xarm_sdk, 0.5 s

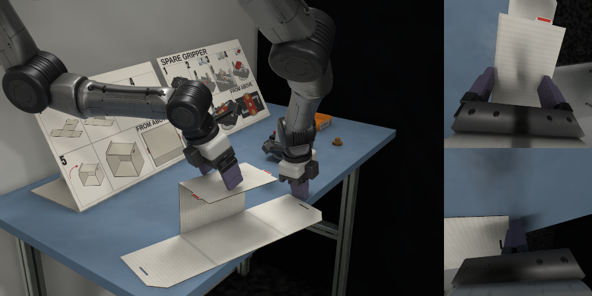R 528 -294 14, 17 -6 -98, 97 -18 17, 0. L 285 -200 145, 36 -18 -91, -43 -90 1, 81. Base. Camera -536 -646 584, 81 44 -38, 47 -88 0
right.set_servo_cartesian([527.7, -293.7, 14.0, 169.9, 1.8, 79.2])
right.set_gripper_position(0)
left.set_servo_cartesian([285.0, -200.0, 145.3, 179.6, -23.8, -25.5])
left.set_gripper_position(736)
base.move(0.0, 0.0, 0.0)

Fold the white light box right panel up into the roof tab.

right.set_servo_cartesian([520.8, -290.5, 16.1, 170.0, 1.9, 79.2])
left.set_servo_cartesian([285.0, -199.2, 141.4, 179.1, -23.9, -25.3])
